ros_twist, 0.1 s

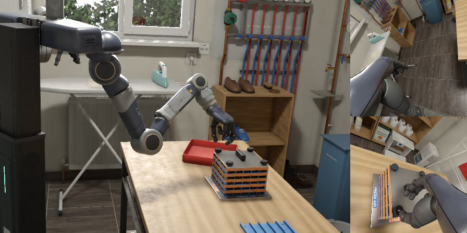R 486 -428 176, -4 -3 -100, 39 -92 1, 31, tips 15 24 124, 24 70 126, 6 70 125, -10 41 66, -21 39 60. L 336 358 363, 0 0 -100, -100 0 0, 96, tips 15 12 123, 21 -106 124, 4 -106 125, -13 -107 122, -28 -104 102. Base. Camera -905 -1400 746, 72 63 -28, 67 -74 6

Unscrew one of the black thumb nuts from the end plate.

right_twist: {linear: {x: -0.019, y: 0.009, z: -0.039}, angular: {x: 0.02, y: -0.08, z: -0.22}}
right_gripper: {position: 0.031}
right_thumb: {thumb_x: 0.000, thumb_y: 0.000, thumb_z: 0.000}
right_index: {index_x: 0.000, index_y: 0.000, index_z: 0.000}
right_middle: {middle_x: 0.000, middle_y: 0.000, middle_z: 0.000}
right_ring: {ring_x: 0.000, ring_y: 0.000, ring_z: 0.000}
right_little: {little_x: 0.000, little_y: 0.000, little_z: 0.000}
left_twist: {linear: {x: 0.000, y: 0.000, z: 0.000}, angular: {x: 0.00, y: 0.00, z: 0.00}}
left_gripper: {position: 0.096}
left_thumb: {thumb_x: 0.000, thumb_y: 0.000, thumb_z: 0.000}
left_index: {index_x: 0.000, index_y: 0.000, index_z: 0.000}
left_middle: {middle_x: 0.000, middle_y: 0.000, middle_z: 0.000}
left_ring: {ring_x: 0.000, ring_y: 0.000, ring_z: 0.000}
left_little: {little_x: 0.000, little_y: 0.000, little_z: 0.000}
cmd_vel: {linear: {x: 0.000, y: 0.000}, angular: {z: 0.00}}
